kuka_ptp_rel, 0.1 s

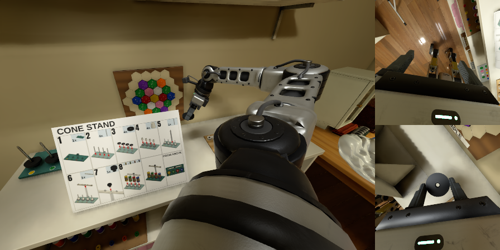R joints 79 112 -88 91 -70 62 -39, 305 -606 190, 41 10 -90, 23 -97 0, 56. L joints 134 43 -115 122 121 -81 69, 339 148 310, 0 0 -100, 0 -100 0, 110. Torso joints 466. Base. Head -66 35. Camera 76 -81 535, 33 -74 -58, -91 -41 0

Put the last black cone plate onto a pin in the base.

R: PTP_REL {A1 0.03, A2 0.00, A3 -0.08, A4 -0.12, A5 0.11, A6 -0.02, A7 -0.16}
R: GRIP(46.2)
L: PTP_REL {A1 0.04, A2 -0.11, A3 0.05, A4 0.03, A5 0.05, A6 0.01, A7 0.12}
SET_base({forward 19.2, left 0.5, turn_left 3.49})
